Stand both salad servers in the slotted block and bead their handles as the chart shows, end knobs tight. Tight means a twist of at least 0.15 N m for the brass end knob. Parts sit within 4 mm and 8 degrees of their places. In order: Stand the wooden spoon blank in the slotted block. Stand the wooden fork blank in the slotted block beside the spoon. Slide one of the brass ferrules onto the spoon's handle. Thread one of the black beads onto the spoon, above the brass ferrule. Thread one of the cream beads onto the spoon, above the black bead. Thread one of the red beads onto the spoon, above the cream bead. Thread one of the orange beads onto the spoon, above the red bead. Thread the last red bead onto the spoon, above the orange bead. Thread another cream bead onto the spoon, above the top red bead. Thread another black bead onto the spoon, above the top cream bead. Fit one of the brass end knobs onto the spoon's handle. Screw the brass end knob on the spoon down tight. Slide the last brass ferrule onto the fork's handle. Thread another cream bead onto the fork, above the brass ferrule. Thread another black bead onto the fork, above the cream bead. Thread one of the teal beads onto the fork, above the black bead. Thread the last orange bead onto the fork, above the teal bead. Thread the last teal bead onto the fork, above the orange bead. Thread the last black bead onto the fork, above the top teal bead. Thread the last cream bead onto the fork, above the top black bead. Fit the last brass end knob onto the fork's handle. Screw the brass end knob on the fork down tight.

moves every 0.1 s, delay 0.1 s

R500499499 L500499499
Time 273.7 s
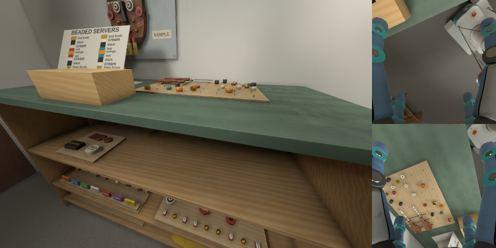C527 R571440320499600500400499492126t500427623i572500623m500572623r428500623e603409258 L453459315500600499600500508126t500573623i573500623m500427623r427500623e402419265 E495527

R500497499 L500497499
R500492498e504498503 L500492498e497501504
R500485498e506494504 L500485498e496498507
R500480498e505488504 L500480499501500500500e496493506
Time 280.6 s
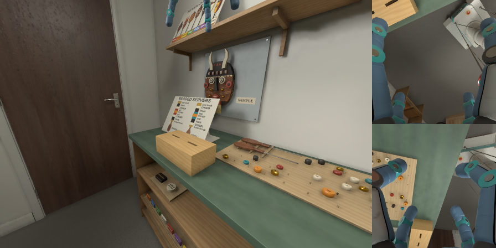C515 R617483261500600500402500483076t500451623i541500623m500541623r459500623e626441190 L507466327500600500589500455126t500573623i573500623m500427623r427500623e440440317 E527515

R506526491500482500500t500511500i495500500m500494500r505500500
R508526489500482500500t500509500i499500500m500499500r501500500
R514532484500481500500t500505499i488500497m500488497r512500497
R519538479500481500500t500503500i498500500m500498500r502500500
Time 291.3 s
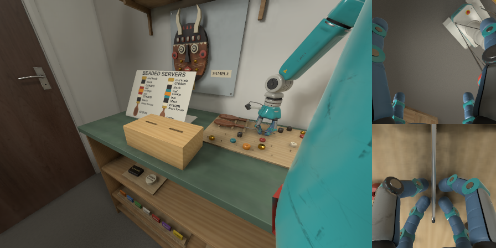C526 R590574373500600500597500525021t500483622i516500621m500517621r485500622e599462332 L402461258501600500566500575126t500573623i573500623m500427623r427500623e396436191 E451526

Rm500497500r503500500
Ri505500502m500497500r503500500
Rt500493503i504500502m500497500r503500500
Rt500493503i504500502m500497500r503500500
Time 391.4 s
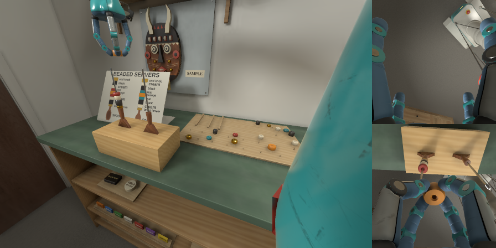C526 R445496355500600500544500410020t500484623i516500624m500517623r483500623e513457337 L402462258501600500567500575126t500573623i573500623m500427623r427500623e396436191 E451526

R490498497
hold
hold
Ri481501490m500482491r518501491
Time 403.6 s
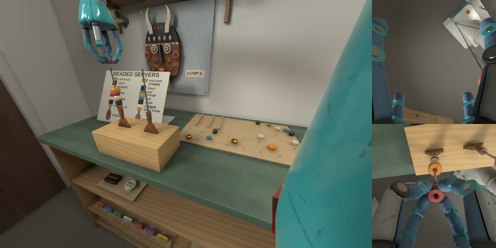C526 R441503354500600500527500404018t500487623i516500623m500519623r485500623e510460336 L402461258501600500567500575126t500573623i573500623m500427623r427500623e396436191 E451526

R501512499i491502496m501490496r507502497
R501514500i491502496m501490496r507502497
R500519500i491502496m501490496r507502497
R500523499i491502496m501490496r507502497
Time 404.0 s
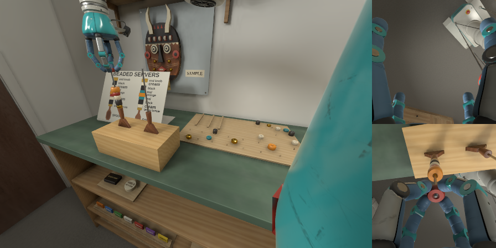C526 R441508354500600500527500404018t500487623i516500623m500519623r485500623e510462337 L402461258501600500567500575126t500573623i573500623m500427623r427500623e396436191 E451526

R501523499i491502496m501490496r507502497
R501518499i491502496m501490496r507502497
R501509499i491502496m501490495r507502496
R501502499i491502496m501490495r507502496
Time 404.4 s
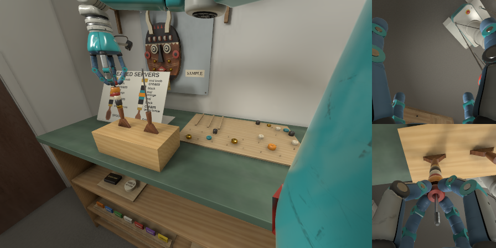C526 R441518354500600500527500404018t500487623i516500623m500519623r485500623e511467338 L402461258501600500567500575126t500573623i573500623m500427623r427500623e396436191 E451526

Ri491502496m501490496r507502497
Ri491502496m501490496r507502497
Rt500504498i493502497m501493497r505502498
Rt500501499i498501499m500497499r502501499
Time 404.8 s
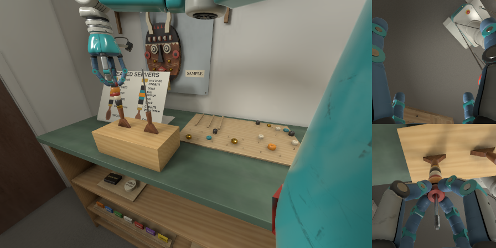C526 R441518354500600500527500404018t500487623i516500623m500519623r485500623e511467338 L402461258501600500567500575126t500573623i573500623m500427623r427500623e396436191 E451526

R500496499t500499500i501500500m500501500r499500500
R501489499t500498500i502500500m500502500r498500500
R501482499t500497500i503500500m500503500r497500500
R501473499t500496500i504500500m500504500r496500500
R502466500t500487500i512500500m500512500r488500500
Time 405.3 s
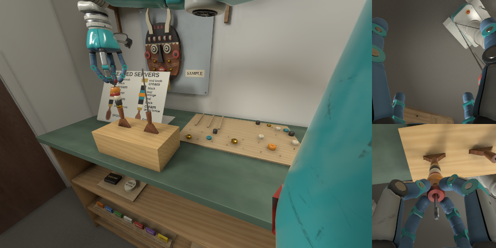C526 R441514354500600500527500404023t500484623i518500623m500521623r483500623e511466338 L402461258501600500567500575126t500573623i573500623m500427623r427500623e396436191 E451526

R510461503500501500500t500484500i514500500m500514500r485500500
R520461506m500510500
R535473512500503500500m500504500
R548489516500505500500
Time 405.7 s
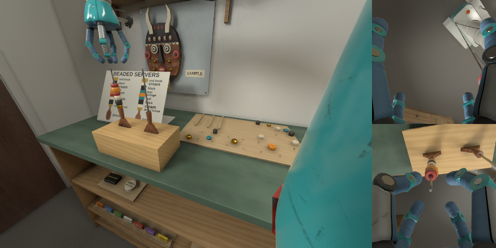C526 R445499355500600500526500404050t500469624i530500623m500533623r470500623e514458338 L402461258501600500567500575126t500573623i573500623m500427623r427500623e396436191 E451526

R554501517500505500500
R554507515499505500500
R552512512499505500500
R550517510500506500500
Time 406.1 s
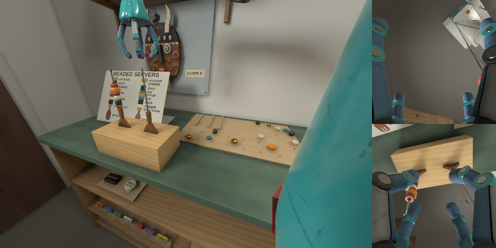C526 R469499363500600500518500402053t500467623i533500623m500533623r467500623e541458347 L402461258501600500567500575126t500573623i573500623m500427623r427500623e396436191 E451526

R549523508500506500500
R549526506500505500500
R549527505499505499500
R548527504499505499500
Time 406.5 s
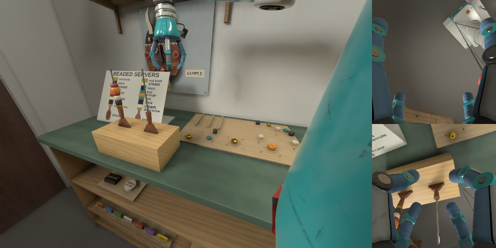C526 R487508366499600500511500401053t500467623i533500623m500533623r467500623e558461348 L402461258501600500567500575126t500573623i573500623m500427623r427500623e396436191 E451526

R548527503500504500500
R548527502500504500500
R548526501500505500500
R548527500500505500500
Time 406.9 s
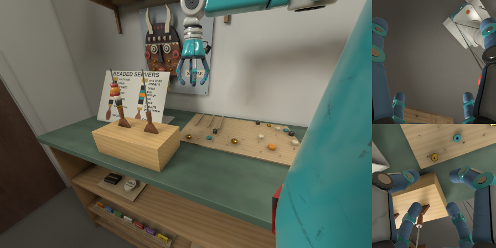C526 R508520368500600500504500400053t500467623i533500623m500533623r467500623e577462344 L402461258501600500567500575126t500573623i573500623m500427623r427500623e396436191 E451526

R549527499500506500500
R548527498500506500500
R548527497500506500500
R548527497500506500500
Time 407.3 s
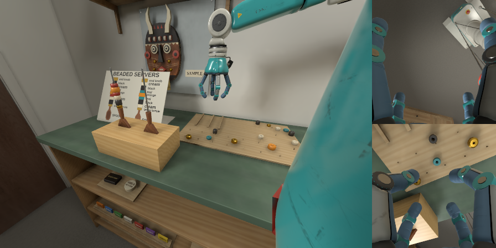C526 R529533367500600500496500400053t500467623i533500623m500533623r467500623e592459337 L402461258501600500567500575126t500573623i573500623m500427623r427500623e395436191 E451526

R548527496500506500500
R548526496500505500500
R548526496500505500500
R548527497500505500500
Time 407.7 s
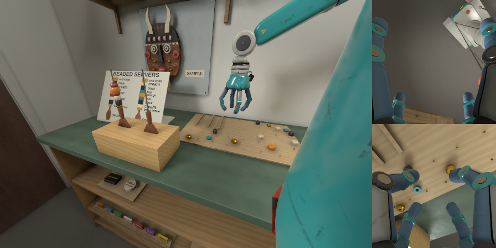C526 R550545366500600500487500401053t500467623i533500623m500533623r467500623e600455329 L402461258501600500567500575126t500573623i573500623m500427623r427500623e395436191 E451526

R546526497500505500500
R544524496500505500500
R539521497500504500500
R533518497500504500500
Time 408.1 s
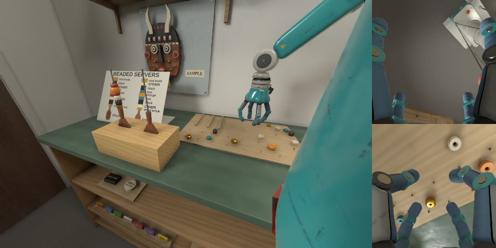C526 R570556365500600500480500402053t500467623i533500623m500533623r467500623e604453325 L402461258501600500567500575126t500573623i573500623m500427623r427500623e395436191 E451526

R525514498500503500500
R518510498500502500500
R510504499
hold
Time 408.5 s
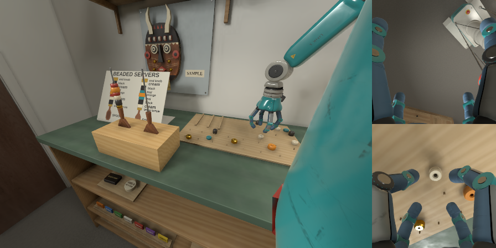C526 R582564364500600500475500403053t500467623i533500623m500533623r467500623e604453325 L402461258501600500567500575126t500573623i573500623m500427623r427500623e395436191 E451526

R501499500
hold
R500500499t500505500i496500500m500496500r504500500
R499505499t500506500i495500500m500495500r505500500
R498510500t500506500i495500500m500495500
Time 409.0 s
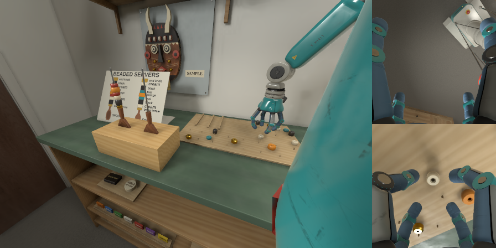C526 R582564364500600500475500403049t500469623i532500623m500532623r468500623e604454325 L402461258501600500567500575126t500573623i573500623m500427623r427500623e395436191 E451526

R499514500t500506500i495500500m500495500r505500500
R500516500t500506500i495500500m500495500r505500500
R500515500t500506500i495500500m500495500r505500500
R500512500t500506500i495500500m500495500r505500500
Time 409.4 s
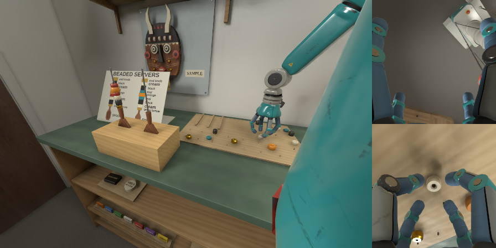C526 R581570364500600500475500403037t500476623i527500623m500527623r473500623e603457328 L402461258501600500567500575126t500573623i573500623m500427623r427500623e396436191 E451526

R500508499t500506500i495500500m500495500r505500500
R500504499t500506500i495500500m500495500r505500500
R500501500t500506500i495500500m500495500r505500500
R501500500t500506500i495500500m500495500r505500500
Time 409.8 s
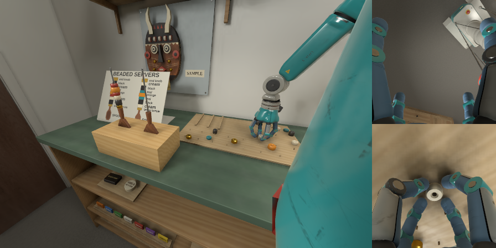C526 R581574364500600500475500403025t500483623i521500623m500521623r479500623e602460329 L402461258501600500567500575126t500573623i573500623m500427623r427500623e395436191 E451526

Rt500506500i495500500m500495500r505500500
Rt500506500i494500500m500494500r505500500
Rt500501500i494500500m500499500r505500500
Rt500500499i499500499m500499499r505500500
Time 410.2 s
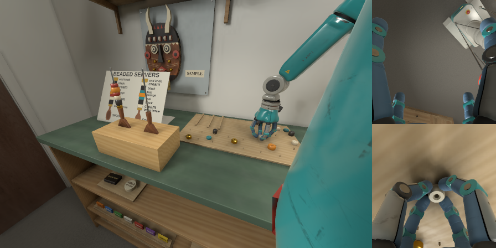C526 R581574364500600500475500403016t500488624i517500624m500518624r484500623e602460330 L402461258501600500567500575126t500573623i573500623m500427623r427500623e396436191 E451526

R500500499
R500493499t500508497i491500496m500490496r506500497
R499485499t500513494i484500493m500484493r511500493
R496476499t500512495r511500493
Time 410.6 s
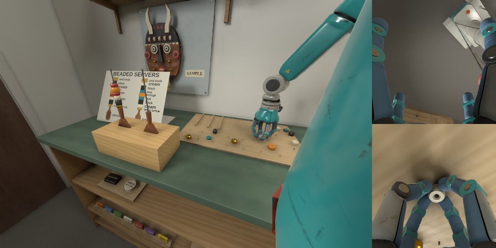C526 R581573364500600500475500403016t500488624i516500624m500518624r486500624e602459329 L402461258501600500567500575126t500573623i573500623m500427623r427500623e395436191 E451526

R492471499
R484470498500498500500
R475471498500495500500
R466472497500494500500
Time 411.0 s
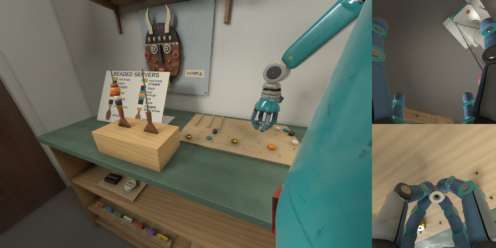C526 R577562364500600500476500403014t500490624i515500624m500517624r487500623e604453325 L402461258501600500567500575126t500573623i573500623m500427623r427500623e395436191 E451526

R459472497500493500500
R455472496500493500500
R454471496500493500500
R455471496500494500500
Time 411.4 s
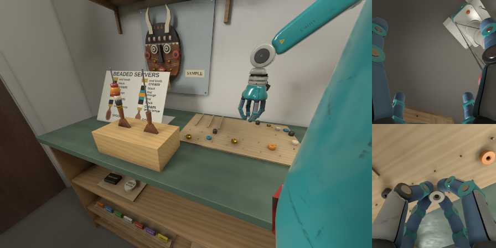C526 R560550362500600500486500401014t500490624i515500624m500517624r487500623e603452325 L402461258501600500567500575126t500573623i573500623m500427623r427500623e396436191 E451526

R455472496500493500500
R455472496500493501500
R455471496500493501500
R455471496500493500500e477508519
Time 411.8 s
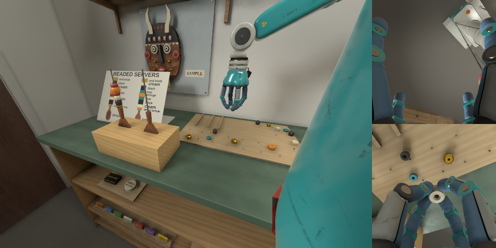C526 R540538361500600500496500400014t500490624i515500624m500517624r487500623e599455330 L402461258501600500567500575126t500573623i573500623m500427623r427500623e396436191 E451526

R455472496500494500500
R453470497500493500500
R454471496500493500500
R455471496500493500500
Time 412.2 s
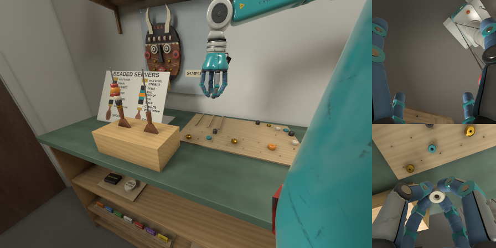C526 R521527359500600500506500400014t500490624i515500624m500517624r487500623e588459338 L402461258501600500567500575126t500573623i573500623m500427623r427500623e396436191 E451526

R455471496500493500500
R455471496500493500500
R455472496500493500500
R455473496500489501500
